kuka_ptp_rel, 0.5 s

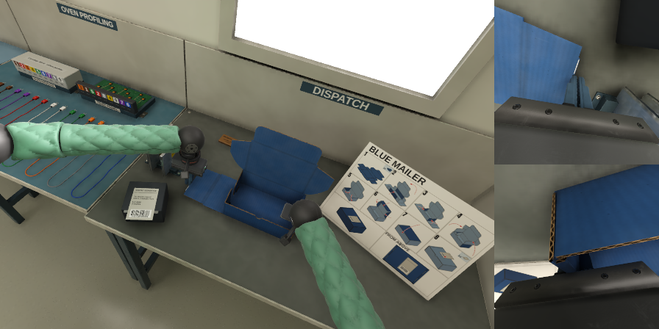R joints 43 37 -63 91 35 -61 42, 863 -175 26, 49 11 -87, -18 98 2, 9. L joints 45 37 -63 90 56 -89 62, 770 220 13, -5 3 -100, -29 96 4, 2. Torso joints 898. Base. Camera 321 -195 808, 61 27 -74, 53 -84 13

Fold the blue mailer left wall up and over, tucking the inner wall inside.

R: PTP_REL {A1 0.01, A2 0.06, A3 -0.23, A4 0.50, A5 -0.77, A6 -0.58, A7 0.28}
R: GRIP(7.0)
L: PTP_REL {A1 3.86, A2 -2.15, A3 1.72, A4 -4.46, A5 12.91, A6 -9.25, A7 -8.14}
L: GRIP(6.8)
SET_base({forward 0.0, left 0.0, turn_left -0.05})
